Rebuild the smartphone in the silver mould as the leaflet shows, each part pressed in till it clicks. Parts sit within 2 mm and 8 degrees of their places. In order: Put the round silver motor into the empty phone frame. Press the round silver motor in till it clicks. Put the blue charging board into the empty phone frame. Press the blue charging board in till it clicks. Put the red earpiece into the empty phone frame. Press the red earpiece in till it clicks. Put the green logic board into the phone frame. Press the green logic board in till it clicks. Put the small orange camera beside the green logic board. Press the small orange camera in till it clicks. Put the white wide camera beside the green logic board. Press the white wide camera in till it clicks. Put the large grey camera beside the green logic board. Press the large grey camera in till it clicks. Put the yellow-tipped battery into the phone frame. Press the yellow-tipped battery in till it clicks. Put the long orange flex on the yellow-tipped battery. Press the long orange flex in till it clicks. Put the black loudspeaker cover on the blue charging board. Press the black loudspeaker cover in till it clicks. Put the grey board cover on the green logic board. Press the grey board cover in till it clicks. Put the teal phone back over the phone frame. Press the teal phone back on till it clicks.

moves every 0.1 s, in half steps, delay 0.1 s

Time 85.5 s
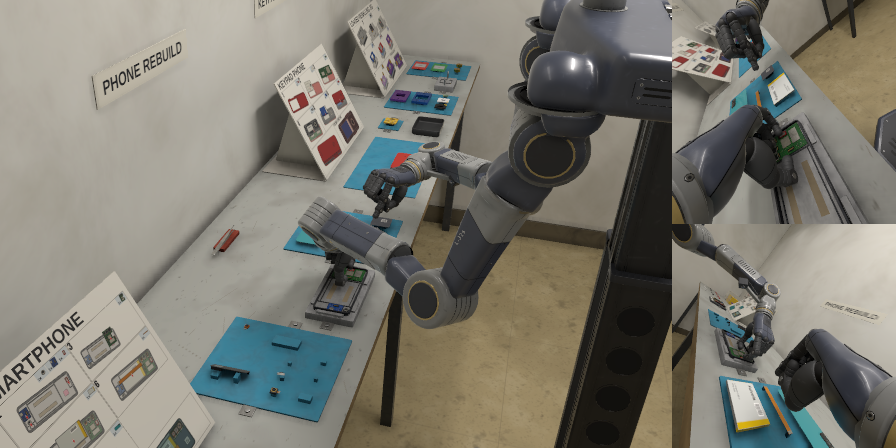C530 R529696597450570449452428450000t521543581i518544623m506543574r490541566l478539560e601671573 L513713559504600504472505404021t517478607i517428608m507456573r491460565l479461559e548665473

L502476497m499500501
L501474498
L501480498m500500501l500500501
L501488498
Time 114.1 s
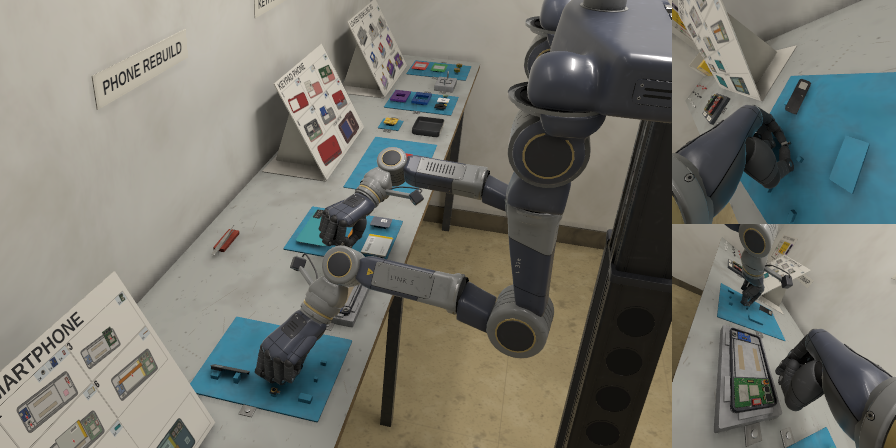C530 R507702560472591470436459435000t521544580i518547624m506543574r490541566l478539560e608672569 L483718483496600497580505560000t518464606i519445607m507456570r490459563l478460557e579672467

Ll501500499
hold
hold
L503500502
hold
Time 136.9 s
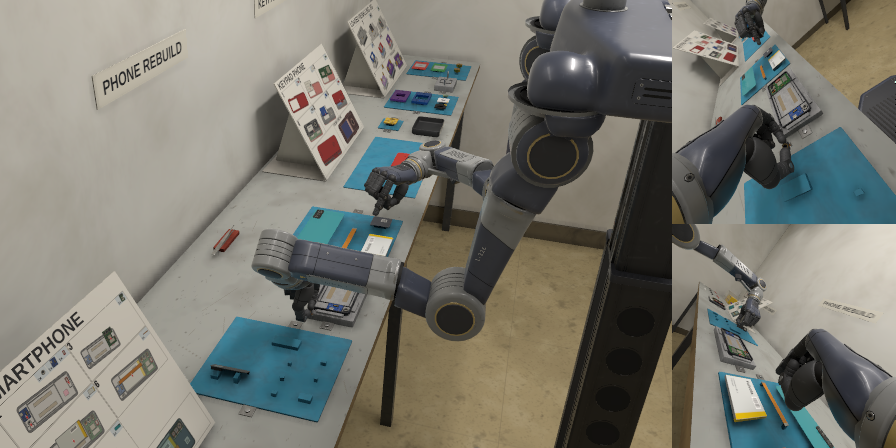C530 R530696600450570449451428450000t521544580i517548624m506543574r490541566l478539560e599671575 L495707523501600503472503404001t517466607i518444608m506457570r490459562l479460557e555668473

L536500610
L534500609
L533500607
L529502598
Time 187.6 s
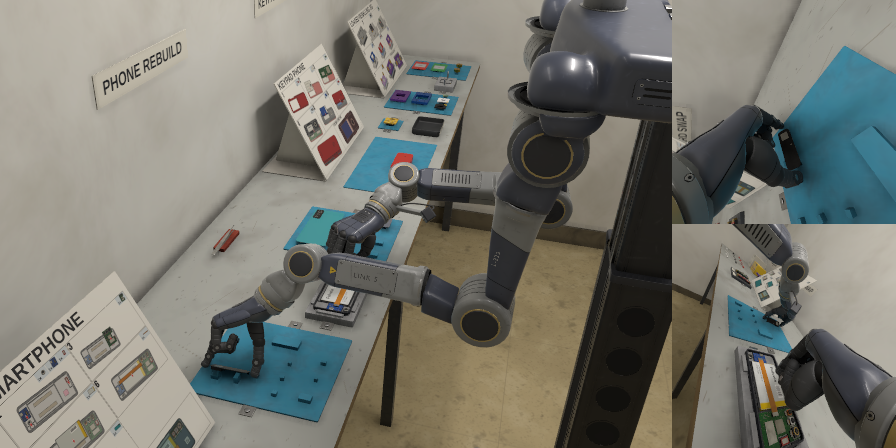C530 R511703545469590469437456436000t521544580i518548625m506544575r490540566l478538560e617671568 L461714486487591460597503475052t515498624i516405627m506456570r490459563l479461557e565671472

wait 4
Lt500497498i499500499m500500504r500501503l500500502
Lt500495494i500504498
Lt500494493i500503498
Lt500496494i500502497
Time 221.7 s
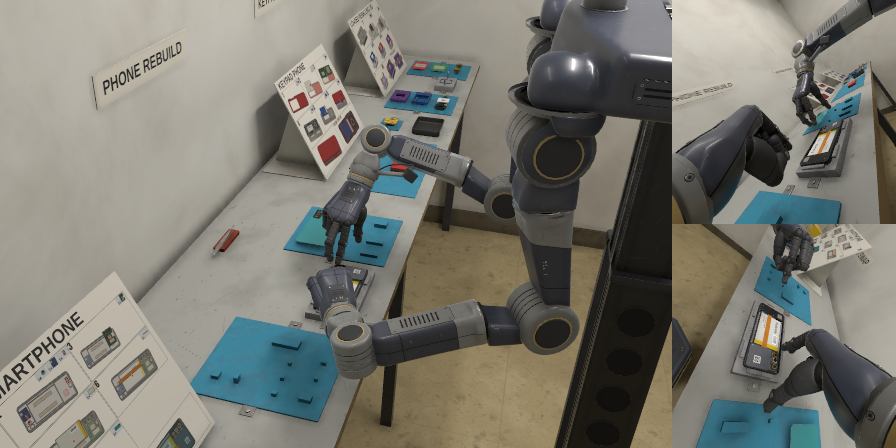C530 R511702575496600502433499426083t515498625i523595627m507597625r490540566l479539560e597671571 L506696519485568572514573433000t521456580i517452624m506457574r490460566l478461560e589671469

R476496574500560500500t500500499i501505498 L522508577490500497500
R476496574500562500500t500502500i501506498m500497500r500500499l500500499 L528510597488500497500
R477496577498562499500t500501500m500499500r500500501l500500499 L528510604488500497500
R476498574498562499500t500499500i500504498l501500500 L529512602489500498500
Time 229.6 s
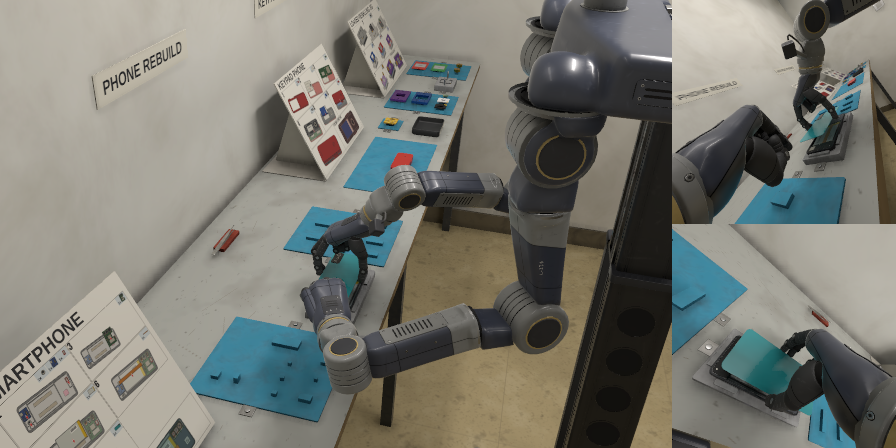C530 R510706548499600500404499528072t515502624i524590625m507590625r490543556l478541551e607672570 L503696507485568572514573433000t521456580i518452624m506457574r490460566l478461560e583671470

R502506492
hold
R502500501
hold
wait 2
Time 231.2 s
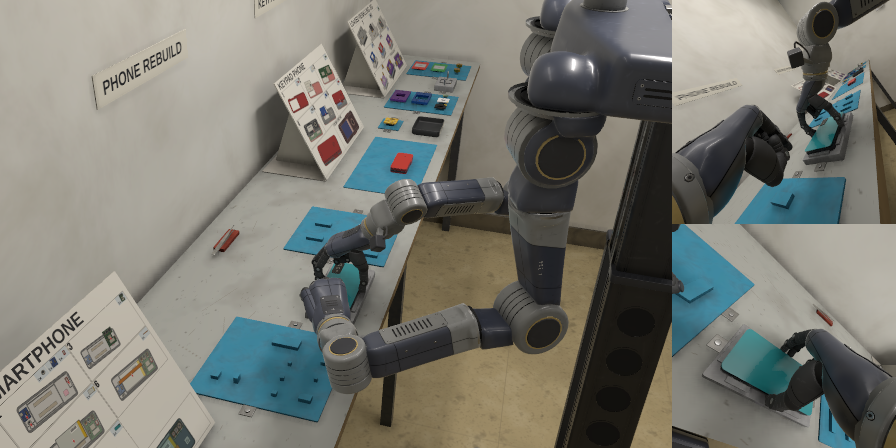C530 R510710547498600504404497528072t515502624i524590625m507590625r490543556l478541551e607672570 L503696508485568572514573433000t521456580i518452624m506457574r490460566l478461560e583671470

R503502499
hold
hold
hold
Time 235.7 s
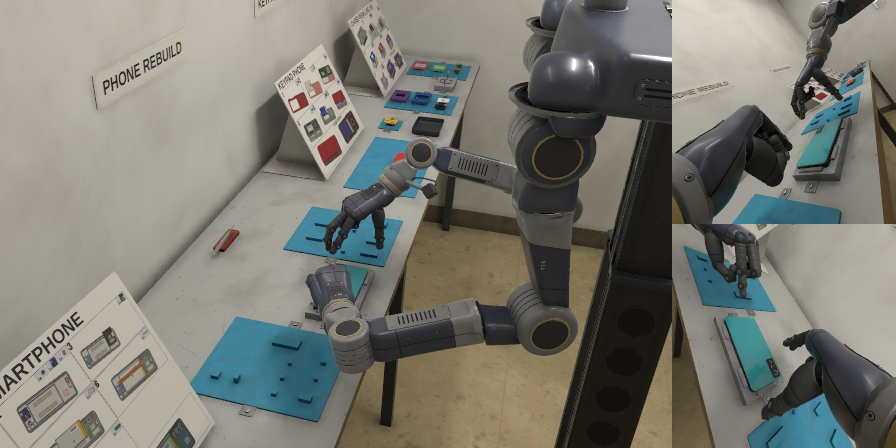C530 R519698567479597488415476452096t515488623i524604625m507606625r490540566l479539559e622670567 L506698525486569571514573433000t521456580i518452624m506457574r490460566l478461560e588671468

R529496563467466546500 L518516584
R529496563459470548500 L516524572499500502500
R523498552463478541500 L511528550
R515498534474486529500 L507530527
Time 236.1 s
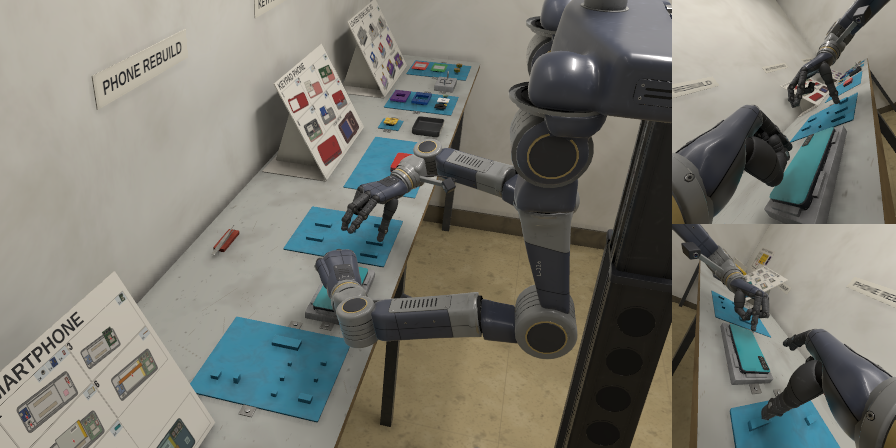C530 R524696580454578457443437447096t515488623i524604625m507606625r490540566l479539559e611671565 L509703543486570571513572432000t521456580i518452624m506457574r490460566l478461560e587671466

R508498514485492514500 L506524510
L503518499
L502516497
L501514498
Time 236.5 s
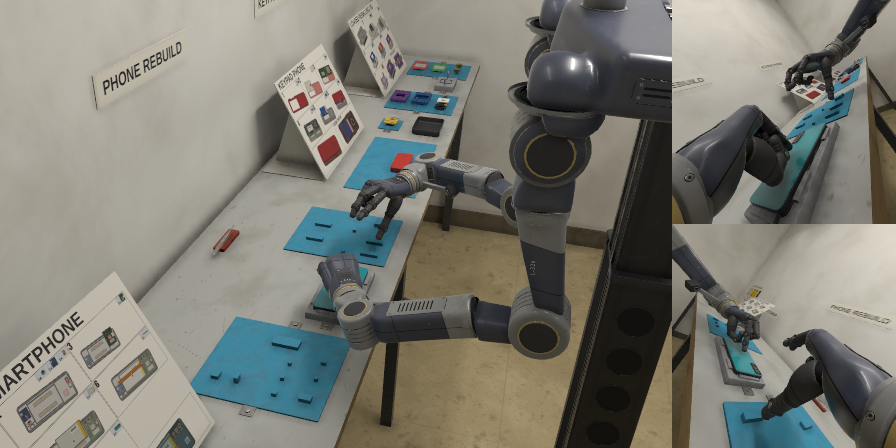C530 R525696583449568448452427451096t515488623i524604625m507606625r490540566l479539559e607672566 L510709545486569571513572432000t521456580i518452624m506457574r490460566l478461560e586671466

L500510500
L500510500
L503512499
L503514499
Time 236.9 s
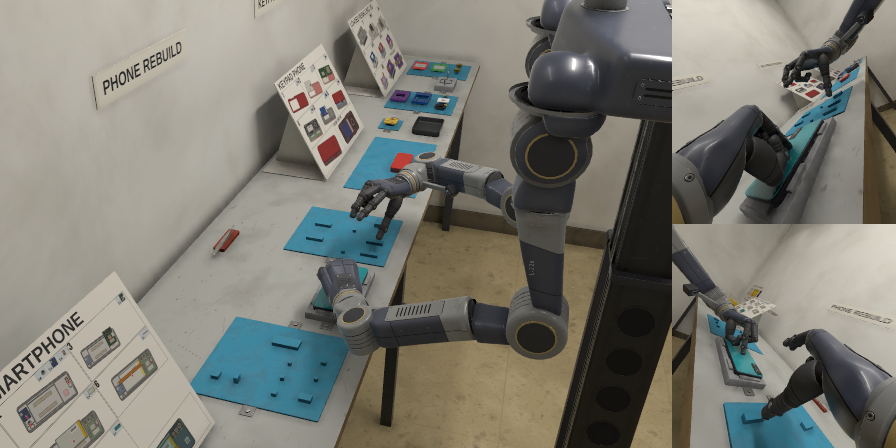C530 R525696583449568448452427451096t515488623i524604625m507606625r490540566l479539559e607672566 L510710545486569571513572432000t521456580i517451625m506457574r490460566l478461560e585671466

L503518499
L502522501i500502499
L502526501t499501501i500503499
L502528501
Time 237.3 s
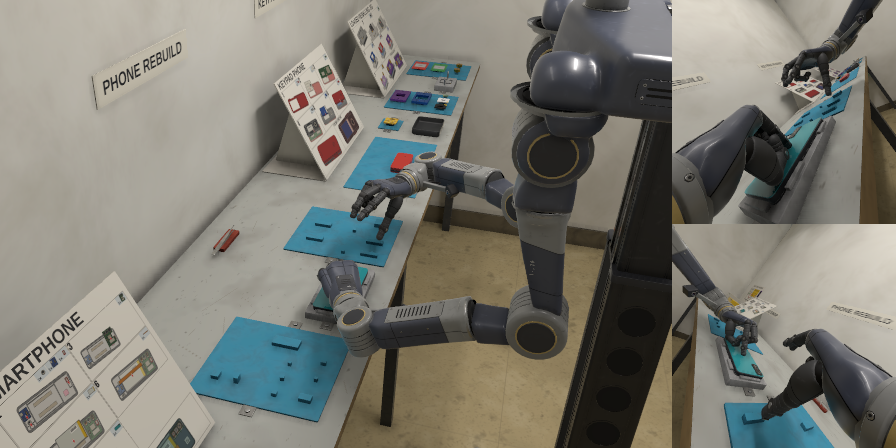C530 R526696583449568448452427451096t515488623i524604625m507606625r490540566l479539559e607671566 L510711545486569571513572432000t521455580i517449625m506457574r490460566l478461560e585671466

L500528500i500504499
hold
R497500501500500500500 L499524502t500502501i501506498
L499518502t500503501
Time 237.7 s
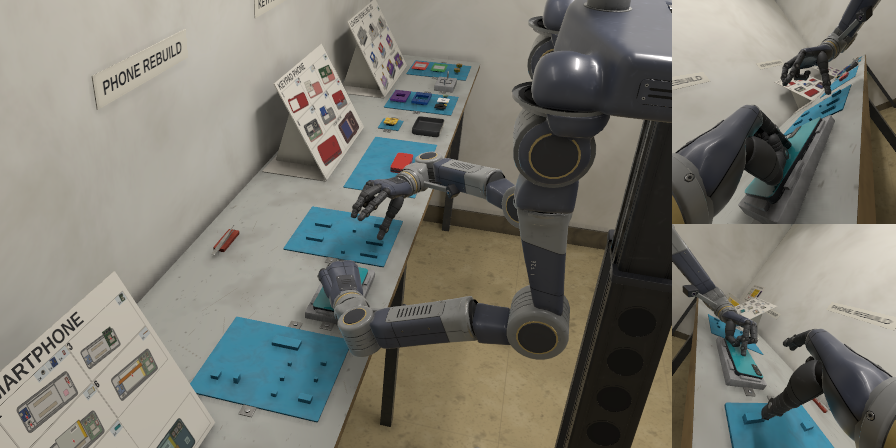C530 R526696583449568448452427451096t515488623i524604625m507606625r490540566l479539559e607672566 L510711545485570570513572432000t521455580i517450625m506457574r490460566l478461560e585671466

L500510500i501506498
L500502500i501506498
R498500499 L500492500
L501482498
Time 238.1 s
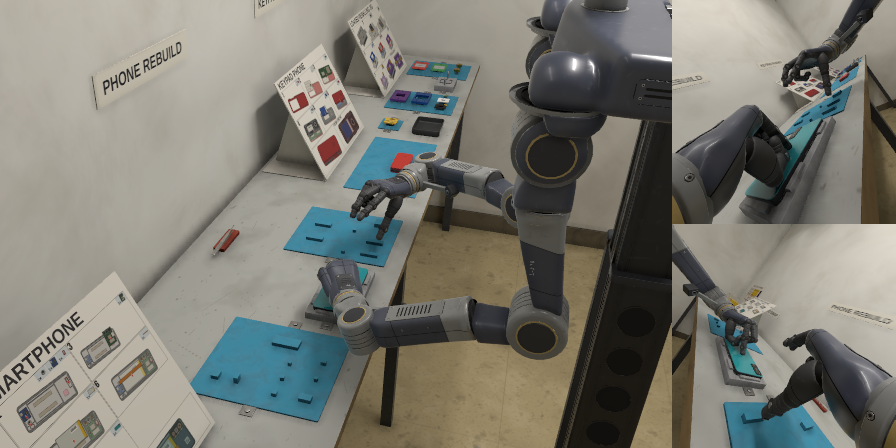C530 R525696583449568448452427451096t515488623i524604625m507606625r490540566l479539559e607672566 L510710545486570570514572432000t521457581i517453624m506457574r490460566l478461560e586671466

L503472499t500499499i500503499
L503464499
L503468499i500498501
L501478498
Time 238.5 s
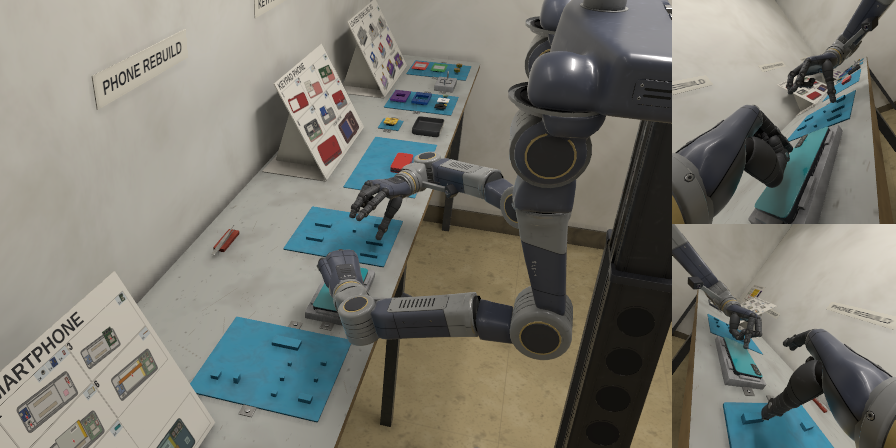C530 R525696583449568448452427451096t515488623i524604625m507606625r490540566l479539559e607672566 L510703545486569571514572432000t521457581i518455623m506457574r490460566l478461560e587671466

L501488498i500498501
Li499498501
hold
hold
L501492498
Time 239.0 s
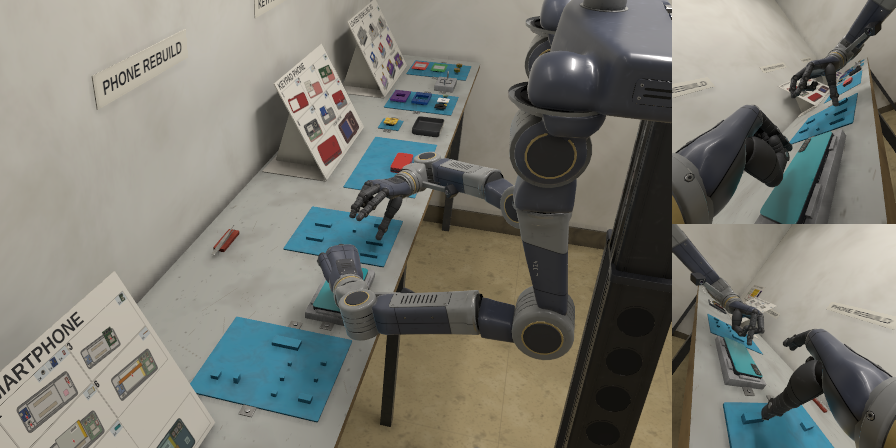C530 R525696583449568448452427451096t515488623i524604625m507606625r490540566l479539559e607672566 L510702545486569571514572432000t521456580i517454624m506457574r490460566l478461560e588671466

L501482494
L498476476
L494472455
L488476433500502500500
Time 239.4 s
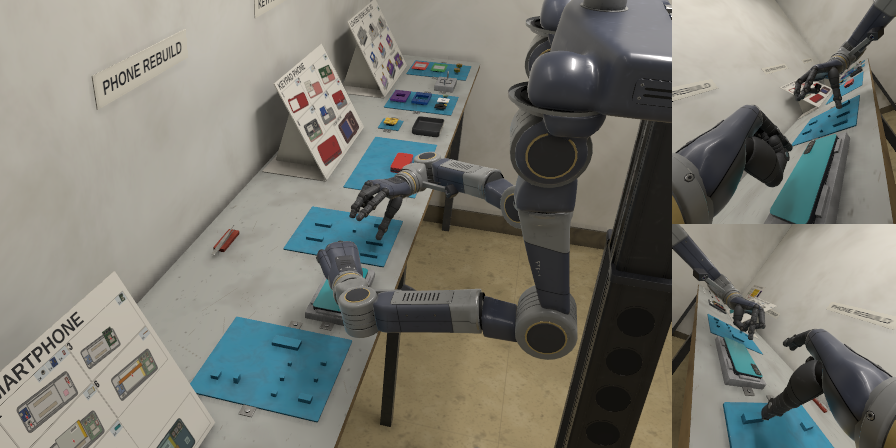C530 R525696583449568448452427451096t515488623i524604625m507606625r490540566l479539559e607672566 L509696538486569571513572432000t521456580i517454624m506457574r490460566l478461560e589671466

L484484415498504499500
L483488405498504499500
L482488402498504499500
L484488408498504499500
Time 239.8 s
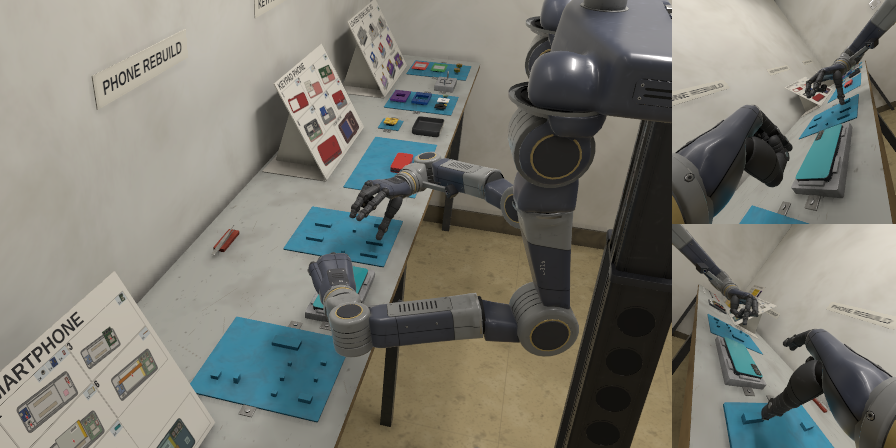C530 R525696583449568448452427451096t515488623i524604625m507606625r490540566l479539559e607672566 L504693517488570570512571431000t521456580i517454624m506457574r490460566l478461560e586671469

L486490416498504499500
L488492436500504500500
L493494459
L498496480
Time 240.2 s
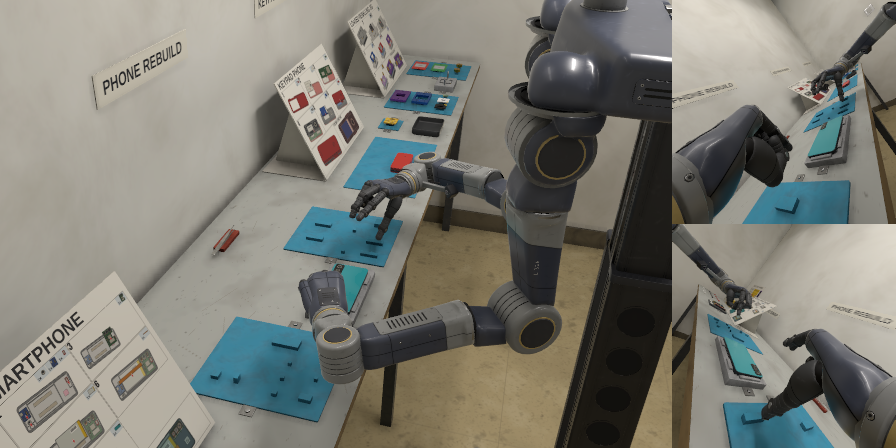C530 R525696583449568448452427451096t515488623i524604625m507606625r490540566l479539559e607672566 L502692505489570570511571431000t521456580i517454624m506457574r490460566l478461560e580672470

hold
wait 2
Lt500499502i499495501
Lt499501516i498481504m500499511r500501505l500500501
Lt497518538i499464505m499486535r499498526l501503514
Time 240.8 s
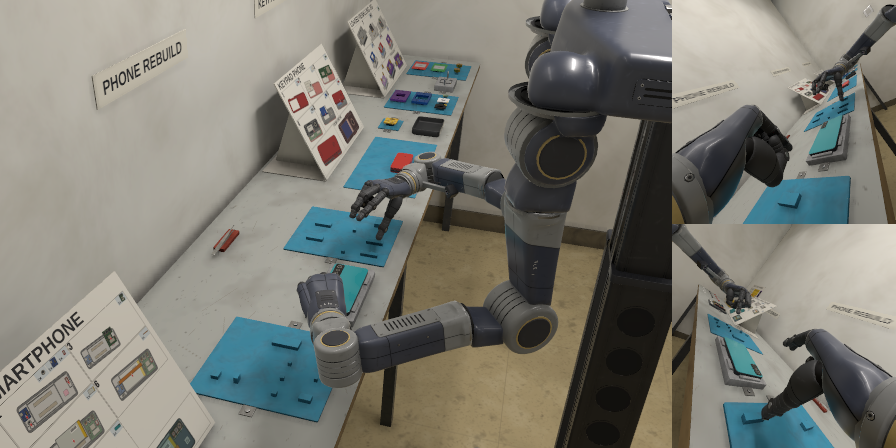C530 R525696583449568448452427451096t515488623i524604625m507606625r490540566l479539559e607672566 L502692505489570570511571430000t521456585i517449625m506457577r490460567l478461560e579672470

Lt495546540i501452501m498463546r498471551l499489539
Lt496550524i502462498m498443535r498443548l495456546
Lt498537504i502478496m499452514r499443525l494434525
Lt499516498i504488497m500474502r500468505l497452503
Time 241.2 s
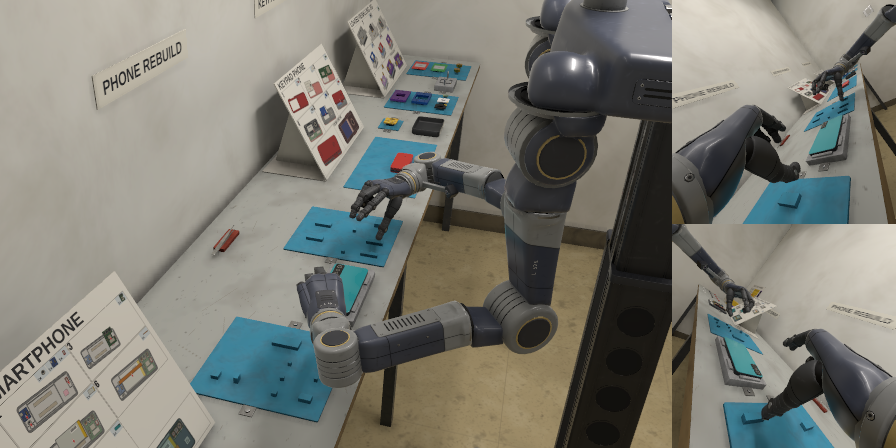C530 R525696583449568448452427451096t515488623i524604625m507606625r490540566l479539559e607672566 L502692505489570570511571430080t516502625i518404627m504410626r488420623l475434608e579672470

Lt499507499m500491500r500484498l499476493
Lm500497500r500491498l500491496
hold
hold
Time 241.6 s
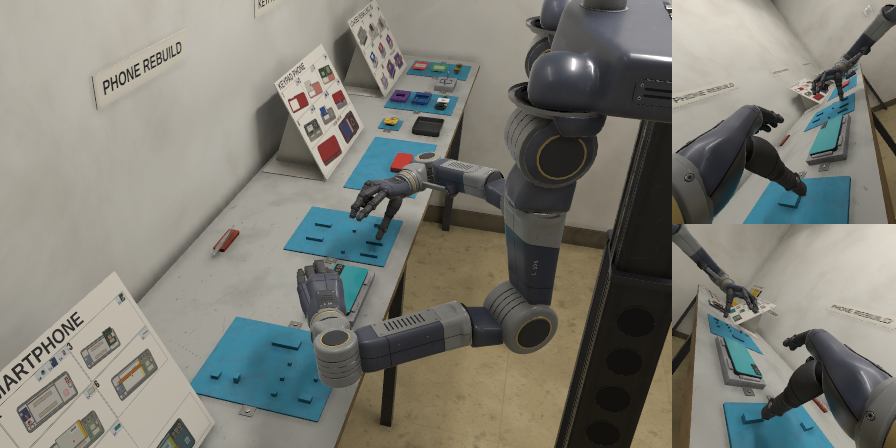C530 R525696583449568448452427451096t515488623i524604625m507606625r490540566l479539559e607672566 L502692505489570570511571430096t515513623i521395624m504394626r488395622l472396603e579672470

hold
hold
hold
hold
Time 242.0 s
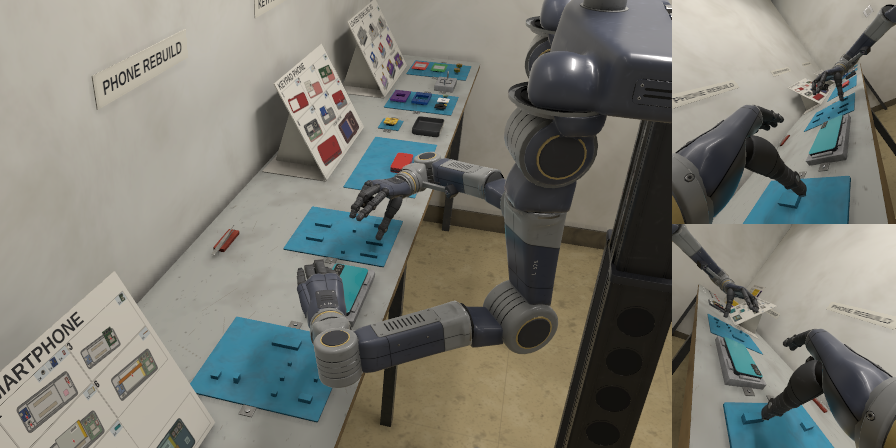C530 R525696583449568448452427451096t515488623i524604625m507606625r490540566l479539559e607672566 L502692505489570570511571430096t515512623i521394624m504394626r488393621l473397603e579672470

hold
hold
hold
hold
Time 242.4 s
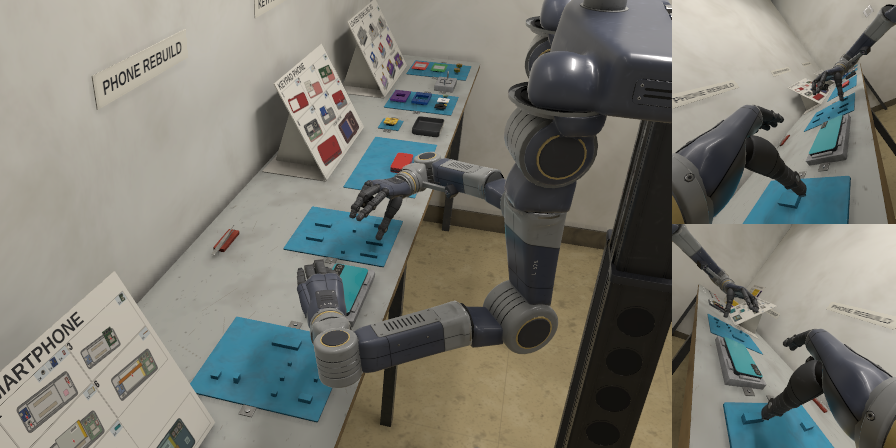C530 R525696583449568448452427451096t515488623i524604625m507606625r490540566l479539559e607672566 L502692505489570570511571430096t515512623i521394624m504394626r488393621l473397603e579672470

done
